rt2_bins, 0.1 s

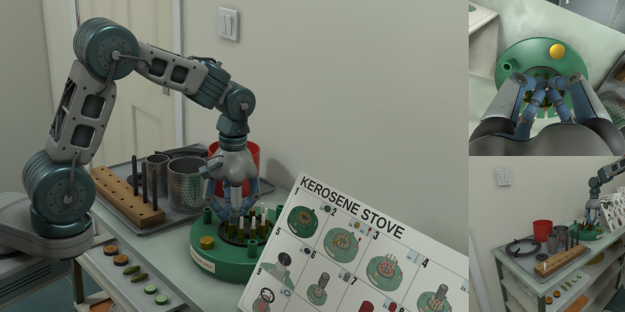R 436 -291 118, 0 0 -100, 64 77 0, 14, tips 0 -17 157, 17 0 157, 0 17 157, -17 0 158. Camera -439 -1031 752, 70 59 -40, 65 -76 2

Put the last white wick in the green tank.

0 128 128 128 128 128 128 232 128 128 128 128 128 128 128 128 128 128 128 128
